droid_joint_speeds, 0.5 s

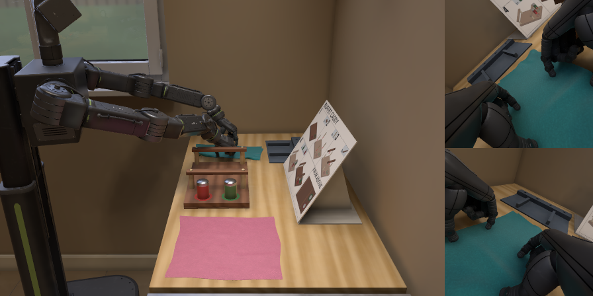R joints 67 -14 -91 36 41 -41 80, 632 168 12, 2 36 -93, 100 -6 0, 33, tips 13 8 105, 13 71 105, 5 37 62, -9 34 55, -18 33 50. L joints 66 37 -80 50 98 -41 -23, 666 264 13, -5 -9 -99, -89 46 0, 32, tips 12 -8 105, 12 -70 105, 5 -36 63, -9 -34 55, -18 -33 50. Torso joints 714. Base. Camera 330 -1410 700, 17 91 -38, 98 -19 -2

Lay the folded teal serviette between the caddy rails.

[-0.01, -0.02, 0.00, -0.05, 0.01, 0.02, -0.02, 0.80, 0.001, 0.010, 0.000, 0.000, -0.010, 0.000, 0.000, 0.000, 0.000, 0.000, 0.000, 0.000, 0.000, 0.000, 0.000, -0.01, -0.02, 0.01, -0.03, 0.01, 0.00, -0.03, 0.81, 0.001, -0.011, 0.000, 0.000, 0.010, 0.000, 0.000, 0.000, 0.000, 0.000, 0.000, 0.000, 0.000, 0.000, 0.000, -0.001, 0.000, 0.000, 0.000]
